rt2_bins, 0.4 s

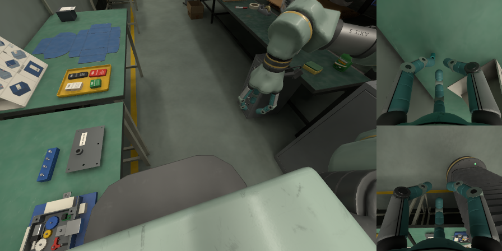R 352 -329 169, 0 0 -100, -81 59 0, 35, tips 0 -26 147, 22 13 147, -22 13 147. L 300 768 62, -1 -2 -100, 10 -99 2, 21, tips 0 18 146, 16 -10 147, -16 -9 147. Base. Camera 92 -19 537, 54 -17 -82, -29 -96 0

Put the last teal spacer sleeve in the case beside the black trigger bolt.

0 128 128 128 128 128 128 192 128 128 128 128 128 128 128 128 128 128 130 123 129 128 128 217 128 128 128 128 128 128 128 128 128 128 128 128
